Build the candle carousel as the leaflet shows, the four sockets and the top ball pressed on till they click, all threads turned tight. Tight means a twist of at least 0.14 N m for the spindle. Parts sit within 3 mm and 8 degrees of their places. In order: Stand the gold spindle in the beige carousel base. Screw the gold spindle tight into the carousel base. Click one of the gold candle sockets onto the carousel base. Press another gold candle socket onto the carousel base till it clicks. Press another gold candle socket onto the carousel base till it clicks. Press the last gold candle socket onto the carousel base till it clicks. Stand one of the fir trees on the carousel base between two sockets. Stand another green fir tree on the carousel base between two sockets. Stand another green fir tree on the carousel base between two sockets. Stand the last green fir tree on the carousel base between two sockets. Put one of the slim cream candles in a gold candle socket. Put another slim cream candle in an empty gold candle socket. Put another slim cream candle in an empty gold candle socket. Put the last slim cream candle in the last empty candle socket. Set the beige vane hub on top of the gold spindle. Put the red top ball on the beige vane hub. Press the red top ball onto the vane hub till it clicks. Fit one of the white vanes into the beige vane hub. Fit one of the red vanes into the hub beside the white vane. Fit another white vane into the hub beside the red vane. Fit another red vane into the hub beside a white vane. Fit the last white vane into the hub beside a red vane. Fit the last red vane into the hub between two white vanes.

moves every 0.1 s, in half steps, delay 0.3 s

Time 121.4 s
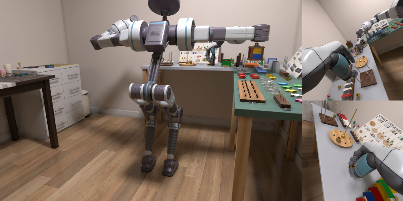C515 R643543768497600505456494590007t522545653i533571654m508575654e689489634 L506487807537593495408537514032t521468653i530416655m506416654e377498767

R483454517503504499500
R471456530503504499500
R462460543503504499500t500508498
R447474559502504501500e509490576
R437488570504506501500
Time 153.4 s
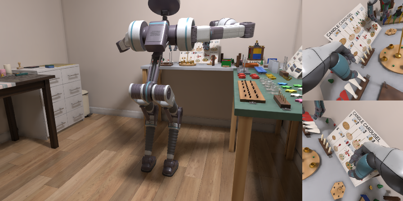C515 R646517819500600501483499599025t521535653i534581654m509581654e687481686 L560519846507600501418506443036t521471654i533414655m509414654e431507805

L460502605
L463508602504498501500
L464518600
L465528596503498503500
L465542592e519502505
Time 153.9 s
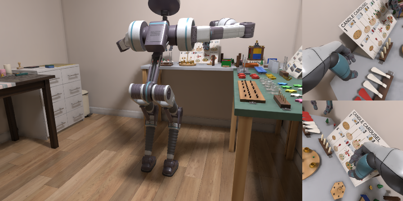C515 R646517818500600501483499599025t521535653i534581654m509581654e687481686 L550519873506600501419506442036t521471654i533414655m509414654e432506805

L470550585
L473552575504498501500
L478550562
L484540547
L487530534502498501500
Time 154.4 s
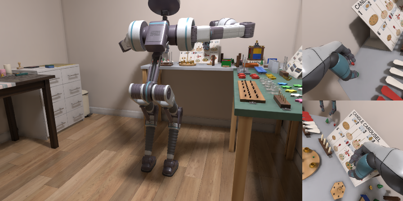C515 R646517819500600501483499599025t521535653i534581654m509581654e687481686 L541528896505600502419505441036t521471654i533414655m509414654e438507807

L493516519
hold
hold
hold
L504504495
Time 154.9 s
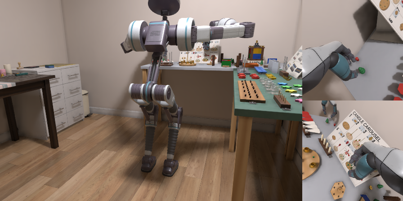C515 R646517819500600501483499599025t521535653i534581654m509581654e687481686 L538536906504600502420505440036t521471654i533414655m509414654e442509808

L506510490
L508518486
L508524486
L506532490
L502536494
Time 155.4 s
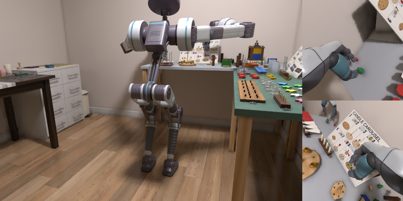C515 R646517819500600501483499599025t521535653i534581654m509581654e687481686 L539538905504600503420505440036t521471654i533414655m509414654e442510807

L500536500
L500532500t500495500i500503500m500502500e495508496
L500528500t500492500i500506500m500505500
L498518499i500506500
L500512500t500494500i500507500m500505500
